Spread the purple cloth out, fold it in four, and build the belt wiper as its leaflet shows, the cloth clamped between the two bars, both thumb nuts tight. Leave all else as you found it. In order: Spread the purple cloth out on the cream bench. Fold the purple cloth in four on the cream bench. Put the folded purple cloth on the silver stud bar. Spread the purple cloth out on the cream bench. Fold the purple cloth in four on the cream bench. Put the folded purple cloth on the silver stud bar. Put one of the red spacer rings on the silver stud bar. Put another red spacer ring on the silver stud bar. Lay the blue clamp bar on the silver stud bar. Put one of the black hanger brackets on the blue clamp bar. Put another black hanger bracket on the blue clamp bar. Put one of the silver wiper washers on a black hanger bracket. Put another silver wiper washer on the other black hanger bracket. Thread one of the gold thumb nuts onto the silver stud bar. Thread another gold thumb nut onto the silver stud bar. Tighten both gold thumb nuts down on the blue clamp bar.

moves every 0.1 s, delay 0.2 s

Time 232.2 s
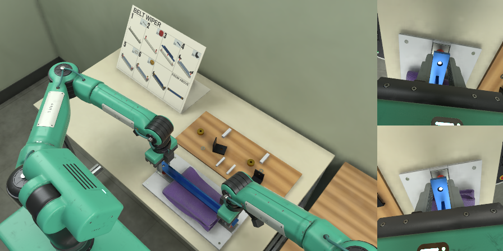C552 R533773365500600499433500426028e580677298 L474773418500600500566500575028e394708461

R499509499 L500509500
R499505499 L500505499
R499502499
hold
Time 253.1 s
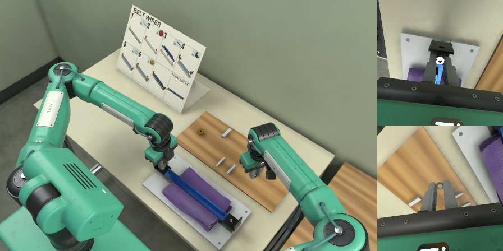C552 R551758394501600500411501455014e579679307 L474768417500600500566500575014e394707461

R472500458499480500500
R475504463499485500500
R479508468499490500500
R483510475500494501500e502503491
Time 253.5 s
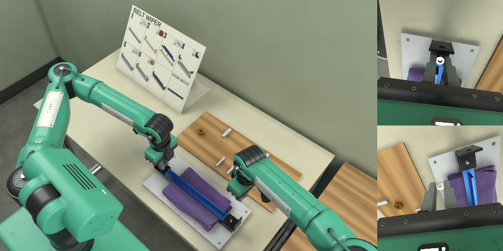C552 R539758376501600500429501430014e581678297 L474768417500600500566500575014e394707461

R487509481
R492506489
hold
hold
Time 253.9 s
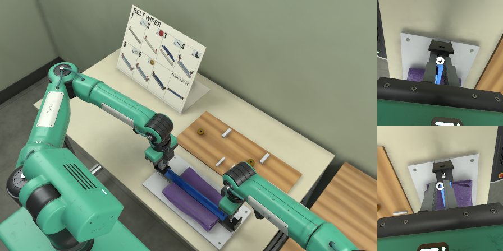C552 R533762366500600500434500425014e582679293 L474768417500600500566500575014e394707461

hold
hold
R499506499 L498501499
R499512498 L498504499
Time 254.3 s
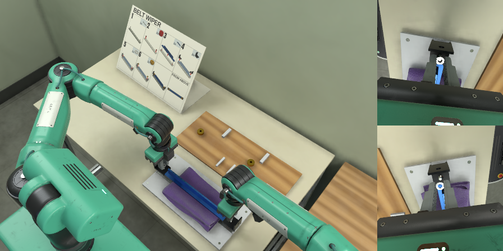C552 R533762366500600500434500425014e582679293 L474768417500600500566500575014e394707461

R499515498 L498507499
R500512499 L499507499
R499507499 L499505499
hold
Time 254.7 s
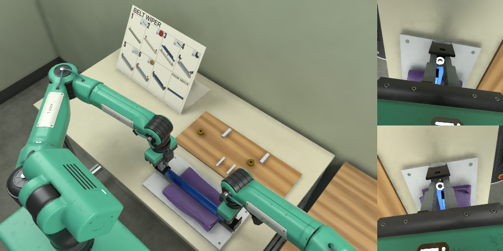C552 R533768365500600500434500425014e583682294 L474771417500600500566500575014e394709461

hold
hold
R500501500 L499499499500500500514
R500503500 L499497499
R500504500 L499488499
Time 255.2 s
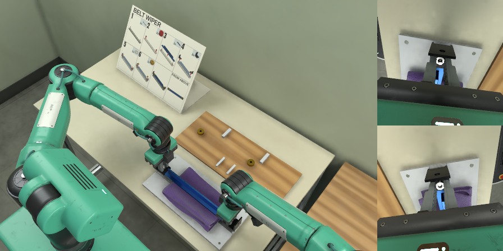C552 R533768365500600500434500425014e583682295 L474771417500600500566500575014e394709461

R499504500 L500477500500499500516e499485500
R499505499 L503468503500496500500
R499505499 L507465507500491500500
R499503500 L515475517500480500500
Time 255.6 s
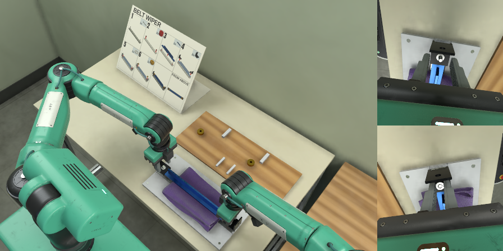C552 R533770366500600500434500425014e583684296 L474765418500600500565500576044e393704461

R500501500 L522488527500468500500
L530496536500457500500
L535498541500451500500e519496499
L537500542501448500500
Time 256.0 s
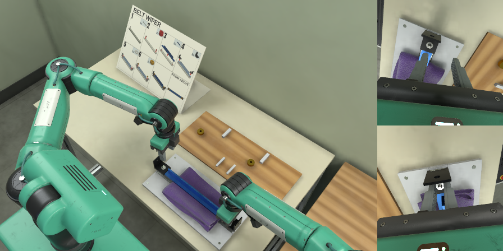C552 R533772366500600500434500425014e583684296 L483757428500600499528501596044e397701461

L536500542501449500500
L534502540501453500500
L531503537501458499500
L527510532501469499500
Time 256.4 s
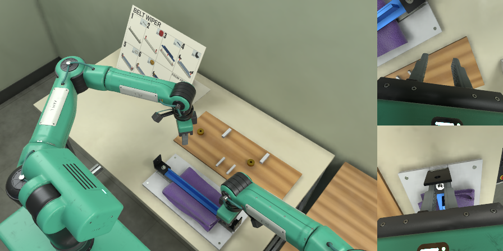C552 R533772366500600500434500425014e583684296 L496757444499600499465501594044e406701460

L524517528501481499500
L519520522501491500500
L513517516
L507511508
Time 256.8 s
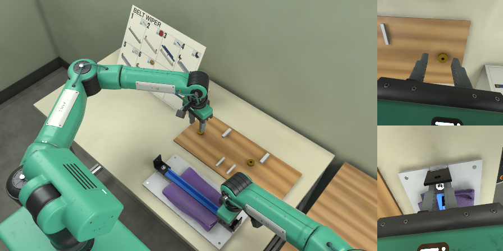C552 R533772366500600500434500425014e583684296 L507761458500600499431501573044e415704459

hold
hold
hold
hold
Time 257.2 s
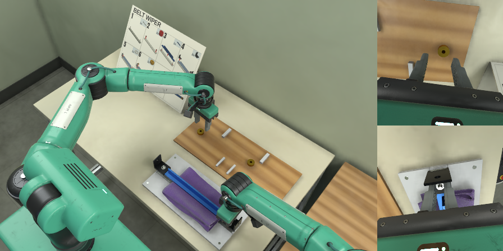C552 R533772366500600500434500425014e583684296 L509765461500600499431500572044e417705459

R499500499500500500514 L497509501
R499498499 L496519503
R499489500 L495524504
R499479500 L496522503501501499500
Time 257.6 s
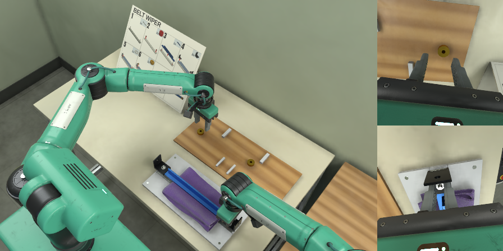C552 R533772366500600500434500425026e583684296 L509768461500600500431500572044e417707459

R500470502500498499500e496484496 L497518501
R502466505500495499516e495483498 L498514499e503505499
R506473516499488500500e496489506 L499507499500500500500
R511484527499479500500
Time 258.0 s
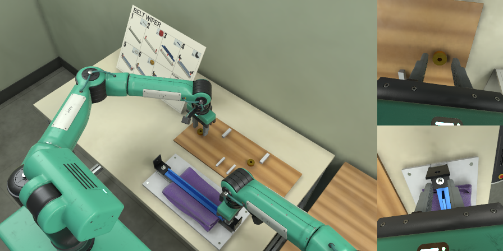C552 R533761367501600500436501423044e582678294 L508778463500600500431500573044e416711459

R515494540500470500500
R517498547500464500500 L500499500
R519500552500460500500
R520500553500459500500e492512539
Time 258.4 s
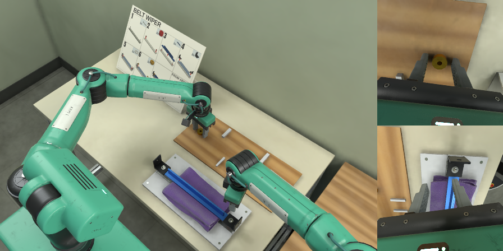C552 R538757379500600500464500407044e580680303 L508778463500600500431500573044e416711459

R521500553500459499500
R520500551500460499500
R518503546501466500500
R516506540501473500500
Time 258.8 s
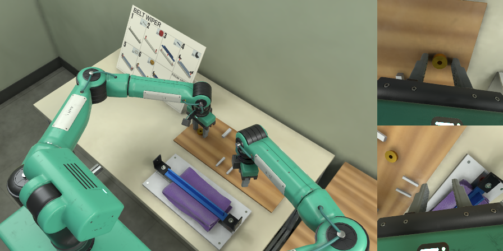C552 R546757402500600499521499402044e576685319 L508778463500600500431500573044e416711459

R514511534501482499500
R512517530501490499500
R510518524501496499500
R507515518
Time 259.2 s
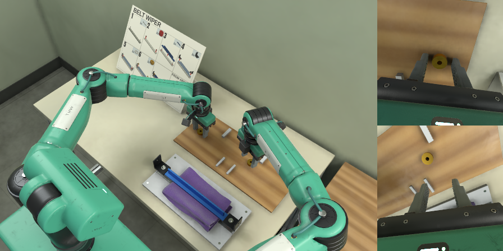C552 R553761420500600499554499416044e571692331 L508778463500600500431500573044e416711459

R503508509
R501502502
hold
R500500499500500500500
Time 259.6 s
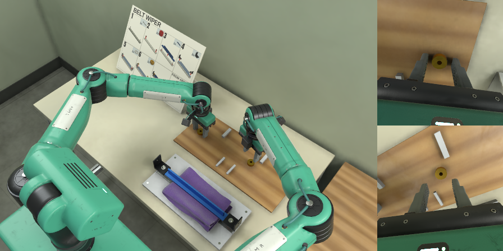C552 R555765425501600499555499417044e569695335 L508778463500600500431500573044e416711459

R500500499
hold
R500500499 L500499499500500500460
R501509498 L500499498500500500460
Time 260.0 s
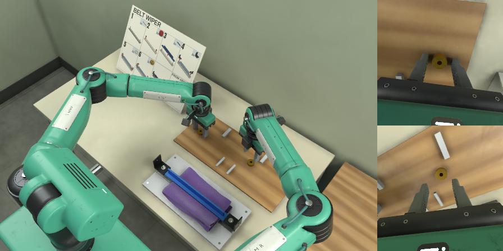C552 R555766425500600499555499417044e569695335 L508778463500600500431500573044e416711459

R502519498 L500499498500500500460
R503524498e500514502
R503523499501500500500e499511504 L499498499
R501519499 L499489500
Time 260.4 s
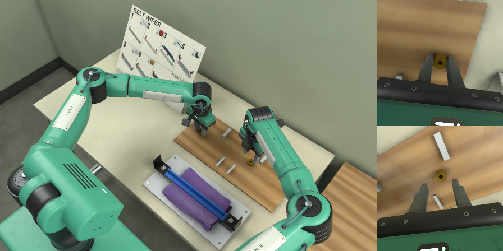C552 R556771425500600499555499417044e569699335 L508778463500600500431500573025e416711459

R500514499 L499478500
R499507499 L500463499
L499455498500499500500
L496454493500493500500
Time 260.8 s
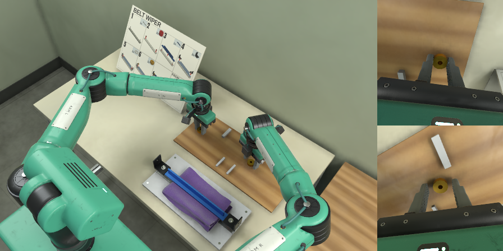C552 R557779425500600500555500417044e569701336 L508773463500600500431500573025e415707459

L490461486500485500500
L482475477500474500500
L475486469500464500500
L470495462500457500500e478493503
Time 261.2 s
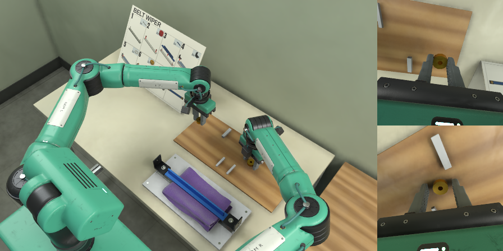C552 R556779425500600500555500417044e569701336 L505756459501600500421500562025e411700459

L467498458500453500500e478491502
L466499456499451500500
L467499457499452500500
L468499459499454500500
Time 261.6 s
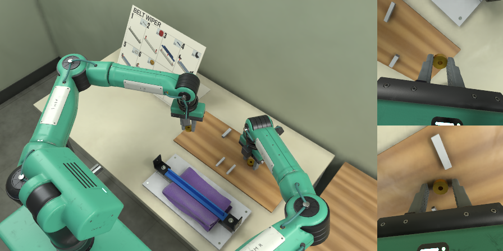C552 R556779425500600500555500417044e569701336 L493754443501600501400501504025e401696460

L470500462499457500500
L473503465499466500500
L477507469499476501500e494498500
L482510475499487501500
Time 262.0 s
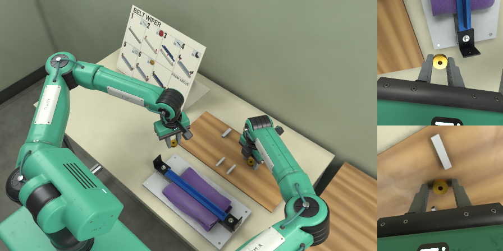C552 R556779425500600500555500417044e569701336 L481754427501600501417501444025e394696460

L487510482500495500500
L492507490
L497502495
hold
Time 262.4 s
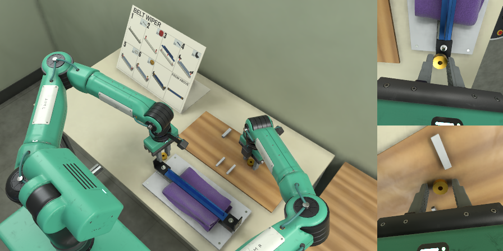C552 R556779425500600500555500417044e569701336 L474758418501600500428501431025e393696460

hold
R500499498500500500460
R500499498500500500460
R500499499500500500468
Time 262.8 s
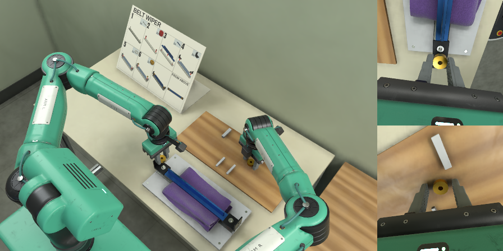C552 R556779425500600500555500417032e569701336 L474759417500600500427500431025e393696460

hold
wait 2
R499497498
R499488498 L500499499500499500500
R500476499
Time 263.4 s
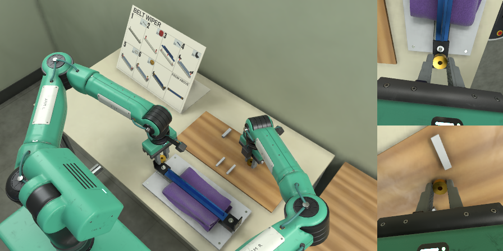C552 R556779425500600500555500417025e569701336 L474758417500600500427501431025e393696460

R500462499 L499499499500500500500
R500453498500499500500
R497453490500493500500
R492461481500485500500
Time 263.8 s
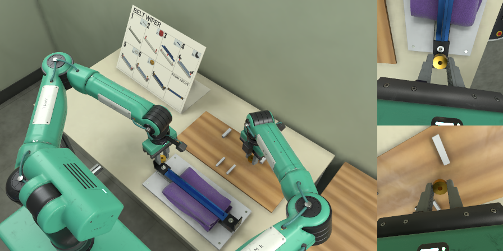C552 R556768425500600500555500417025e569695334 L474759418500600500428500431025e393696460

R487475468500476500500
R483488457500467500500e515491469
R479497448499460500500e517495463
R477499443499456500500e516498462
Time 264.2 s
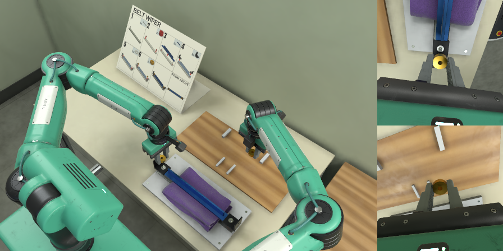C552 R552754413501600501579500439025e574688324 L474759418500600500428500431025e393696460

R476499441499455500500e516502459
R476499442499455501500e514503460
R477499446499457501500e511503464
R479501451499462500500e509505468
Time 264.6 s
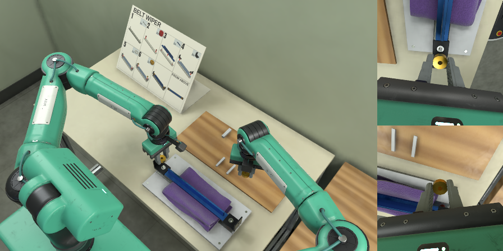C552 R544754392501600501599499489025e581688307 L474759418500600500428500431025e393696460

R482504457499471500500e507506473
R484507462499480500500e505506478
R487509470500490500500e504505482
R490510478500496500500e503505488
